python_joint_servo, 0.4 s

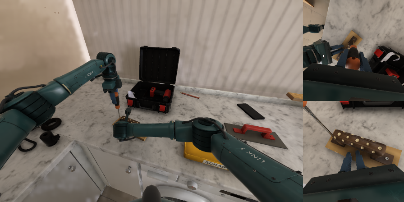R joints 69 -7 -97 70 -151 71 86, 539 135 34, 67 9 -74, 12 -99 -2, 15. L joints 84 22 -69 55 -105 103 118, 604 194 189, 0 -1 -100, 100 -5 0, 33. Torso joints 493. Base. Head 0 35. Camera 115 0 527, 82 0 -58, 0 -100 0
right.servo_j([1.209, -0.125, -1.692, 1.229, -2.638, 1.230, 1.495])
right.gripper.move(0.015)
left.servo_j([1.474, 0.385, -1.201, 0.964, -1.831, 1.791, 2.051])
left.gripper.move(0.033)
torso.move(0.493)
base.move(0.000, 0.000, 0.000)
head.move(0.000, 0.619)

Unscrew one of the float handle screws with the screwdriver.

right.servo_j([1.201, -0.127, -1.693, 1.214, -2.630, 1.218, 1.490])
right.gripper.move(0.014)
left.servo_j([1.504, 0.381, -1.236, 0.947, -1.794, 1.793, 1.420])
left.gripper.move(0.000)
head.move(0.003, 0.618)
